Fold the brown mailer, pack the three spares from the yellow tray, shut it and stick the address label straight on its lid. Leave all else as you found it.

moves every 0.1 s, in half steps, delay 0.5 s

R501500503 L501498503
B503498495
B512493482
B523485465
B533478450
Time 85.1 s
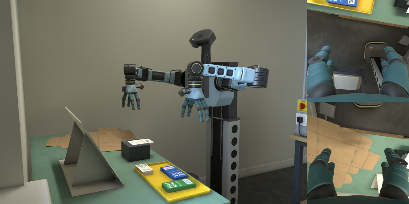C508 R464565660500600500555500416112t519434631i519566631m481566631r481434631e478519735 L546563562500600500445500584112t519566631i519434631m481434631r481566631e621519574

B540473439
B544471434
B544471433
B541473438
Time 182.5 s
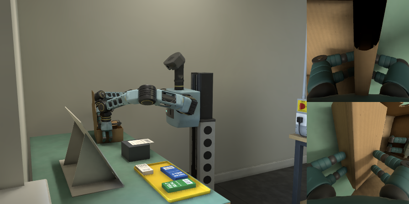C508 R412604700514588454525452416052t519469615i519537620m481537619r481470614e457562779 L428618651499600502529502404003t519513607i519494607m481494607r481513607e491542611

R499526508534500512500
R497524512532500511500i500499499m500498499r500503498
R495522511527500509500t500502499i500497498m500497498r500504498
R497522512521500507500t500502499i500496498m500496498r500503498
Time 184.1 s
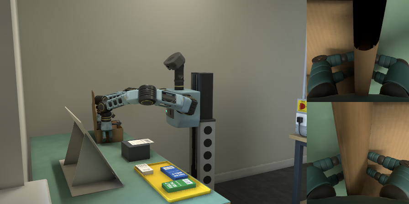C508 R411616703500600501529501404029t519479608i519524612m481524611r481481608e454558766 L428618651499600502529502404003t519513607i519494607m481494607r481513607e491542611

R503498503t500504497i500492495m500492495r500507496 L505504498498500499500
R502498505499500502500i500492495m500492495 L506508496496500498500
R501500507i500491495m500491495r500507496
R501498509t500504497r500507496 L506508496
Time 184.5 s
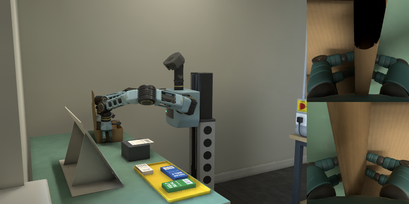C508 R411616703500600501529501404023t519482607i519521608m481521608r481482606e454558766 L427618651499600502529502404003t519513607i519494607m481494607r481512607e491542611

Rt500504496i500491494m500491494r500507496
Ri500491494m500491494r500507496
Rt500504496i500490494m500490494
R500498504i500490493m500490493r500507495
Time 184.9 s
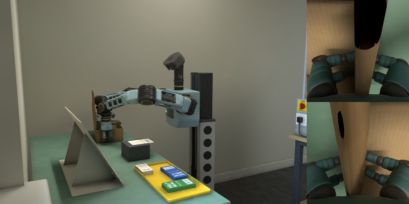C508 R411616704500600501529501404020t519483607i519520608m481520608r481484605e455558766 L427618651499600501529502404002t519513607i519494607m481494607r481512607e491542611

Rt500504495i500490493m500490493r500508495
Rt500504495i500490493m500490493r500508494
Ri500489493m500490493r500509494
Rt500505494i500489492m500489492
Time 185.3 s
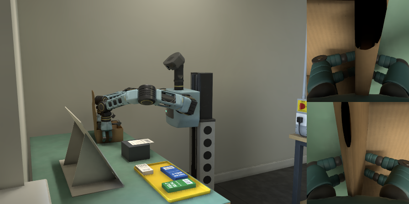C508 R411616704500600501529502404018t519485606i519519608m481518608r481486605e455558767 L427618651499600501529501404002t519513607i519494607m481494607r481512607e491542611

R501496503492498499500r500509493
R501498503486498496500t500505494i500489492m500489492r500510493
R501506503484500496500t500506493r500510492
R500516504i500489491m500489491r500511492
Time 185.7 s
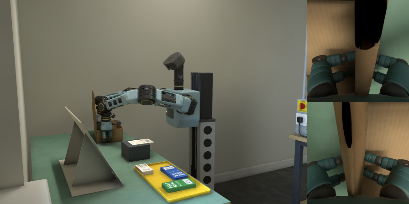C508 R411616704500600502529502404015t519485606i519517608m481517608r481486605e455558766 L427618651499600501529501404002t519513607i519494607m481494607r481512607e491542611

R500522504i500489491m500489491r500511491
R500528504t500506492i500489491m500489491 Lm500518480
R500532504t500505494i500488489m500488489
R500532504r500510492
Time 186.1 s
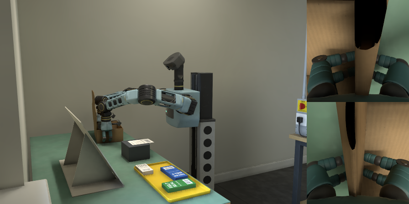C508 R411617704500600499529498404014t519486606i519516607m481516607r481486605e455559768 L427618651499600501529501404002t519513607i519494607m481494607r481512607e491542611

R500532504t500505494i500491492
Rt500512492i500488491m500487491r500517490
R501530503t500513491m500487490
Ri500487490r500517490
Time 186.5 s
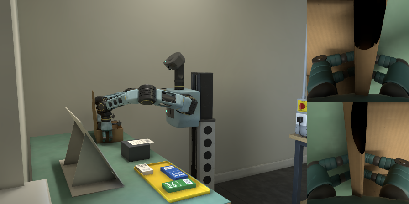C508 R411617704501600496528496404008t519487606i519512605m481512606r481488604e455559768 L428618651499600501529501404002t519513607i519494607m481494607r481512607e491542612

Rm500486489r500516489
Rt500510492
Rt500508495i500490493m500489492r500512493
Rt500505497i500493496m500493496r500509496
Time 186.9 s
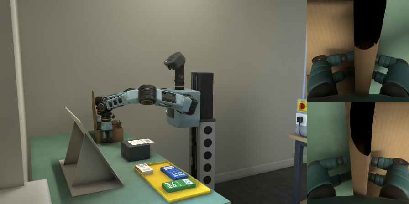C508 R411618705501600496528496404003t519490605i519509603m481509603r481490603e455560769 L428618651499600501529501404002t519513607i519494607m481494607r481512607e490543612

R502532501t500502499i500497499m500497499r500505500
R502536501t500500501i500500501m500500501r500502502
Rt500499502i500501503m500501502r500500503
Rt500499502i500502503m500502503r500499504
Rt500498502i500502503m500502503r500498504
Ri500502502m500502502
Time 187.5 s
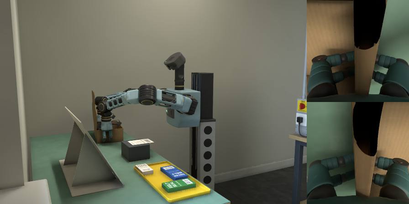C508 R411618705501600495528495404003t519491605i519510604m481510604r481491603e455560769 L428618651499600501529501404002t519513607i519494607m481494607r481512607e491543612

Ri500502501m500502501
Rt500501501i500500501m500500501r500501501
hold
Ri500500501r500500501
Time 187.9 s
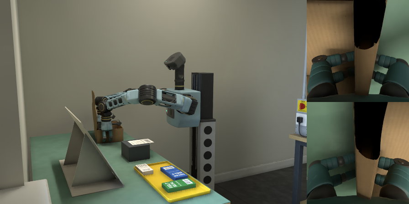C508 R411618705501600494528494404007t519489607i519512606m481512606r481490606e455560769 L428618651499600501529501404002t519513607i519494607m481494607r481512607e490543612

R503536499
hold
R502538501
Rm500501500
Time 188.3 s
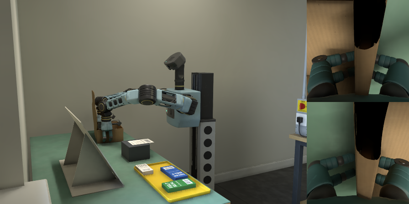C508 R411618705501600494529494404009t519488608i519514608m481514608r481489607e455560769 L428618651499600501529501404002t519513607i519494607m481494607r481512607e490543612

Ri500499500m500499500r500501500
hold
Rm500499500
hold
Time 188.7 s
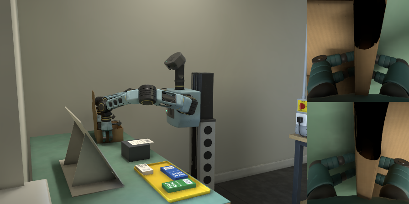C508 R411618705501600494529494404008t519489608i519514608m481513608r481489608e455560769 L428618651499600501529501404002t519513607i519494607m481494607r481512607e490543612

hold
R503520499
R503506499
R503496499504498500500
R503490499508500501500
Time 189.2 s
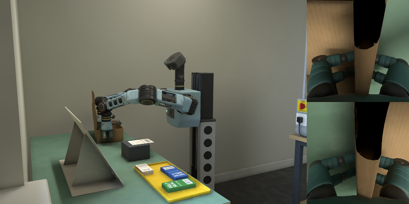C508 R411618705501600494529494404008t519489608i519513608m481513608r481489608e455560769 L428618651499600501529501404002t519513607i519494607m481494607r481512607e490543612

R503490499514500504500
R501492498515500506500t500501500
R501500498511500505500
R503508499507500503500
R503516499
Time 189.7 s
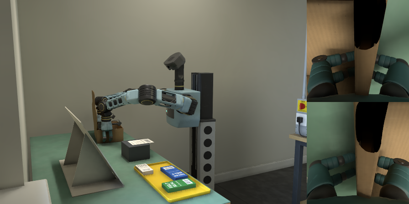C508 R411617705501600496529496404008t519489609i519513609m481513608r481489608e455559769 L428618651499600501529501404002t519513607i519494607m481494607r481512607e491542611

R503522499
R503526499m500499500r500501500
R503528499
R502528501
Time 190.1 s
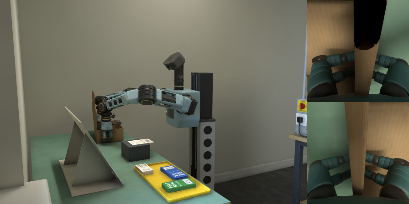C508 R410617705499600503529503404008t519489609i519513609m481513608r481489608e455558766 L428618651499600501529501404002t519513607i519494607m481494607r481512607e491542611

hold
hold
R502522501 L503506497
R502508501t500502498i500497498m500497498r500504498 L503500497t500490493i500515485m500515484r500484486
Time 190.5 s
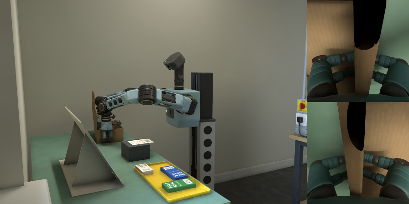C508 R411618705498600504529504404007t519489609i519513608m481513608r481489608e454558766 L428618651499600501529501404002t519513607i519494607m481494607r481512607e491542611

R504492500499500502500t500505497i500493496m500493496r500507496 L504492500t500492494i500513487m500513486r500486488
R513488499499504502500t500507495i500490493m500490493r500510493 L508490497500504500500t500493495i500512489m500512488r500487490
R526490500499508502500 L510490496500508500500t500493495i500511490m500511490r500489491
R536490502499512502500 L515494495500512500500t500494496i500510491m500510491
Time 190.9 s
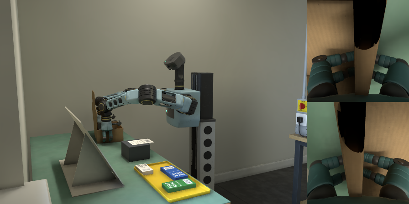C508 R411618705498600504529504404007t519489609i519513608m481513608r481489608e454559766 L428618651499600501529501404002t519513607i519494607m481494607r481512607e491542612

R538494503499512502500 L515496495500512500500r500490492
R525498502i500492494 Lt500495496i500509492m500509491
Rt500505496 L507500499498504499500r500491493
Lm500509492
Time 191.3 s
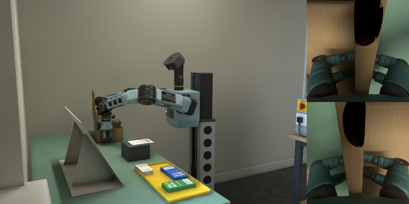C508 R411617705499600504528504404004t519491608i519511608m481511608r481491608e455558767 L428617650500600501528501404003t519513608i519494608m481494607r481513608e492542610

Li500508492
L502500501m500508492
R504498502500500500500 B500501501
B498509506
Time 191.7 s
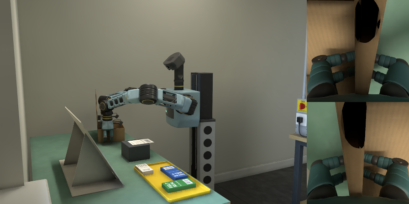C508 R417616705498600504522504403004t519491608i519511608m481511608r481491608e455557770 L430616650499600501523501403004t519514608i519494608m481493607r481513608e493541609

Li500508493 B493524516
B489539526
B486547531
R506496492 B486547531
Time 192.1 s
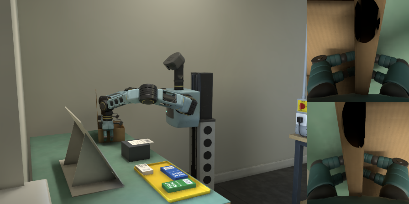C508 R417616705498600504522504402004t519491608i519511608m481511608r481491608e455557770 L430617650499600501522501403004t519513608i519493608m481493608r481513608e493541609

B488540527
B493526518
hold
hold
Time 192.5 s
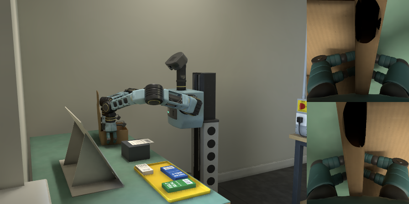C508 R424616683498600504528504404004t519491608i519511608m481511608r481491608e458557751 L441617629499600501529501404004t519513608i519493608m481493607r481513608e507541592

hold
hold
hold
hold
